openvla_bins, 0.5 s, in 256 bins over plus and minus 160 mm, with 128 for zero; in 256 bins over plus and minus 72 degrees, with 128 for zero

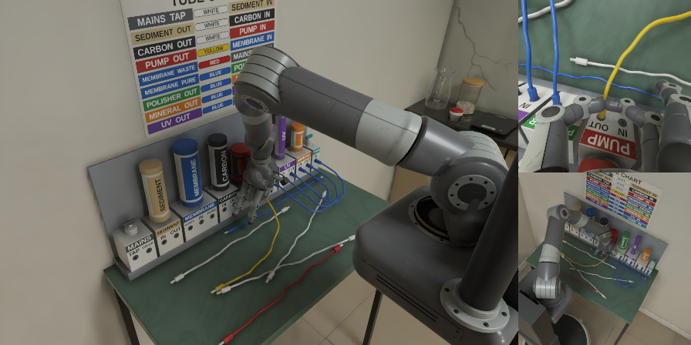R 12 87 1288, 3 71 71, -64 56 -53, 0, tips 0 -10 158, 30 95 176, 0 8 160, -30 106 172. Base. Camera 1715, 0 -84 -55

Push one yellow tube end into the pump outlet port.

122 123 133 128 128 128 0 128 128 128 128 128 128 128 128 128 128 128 128 128 128 128
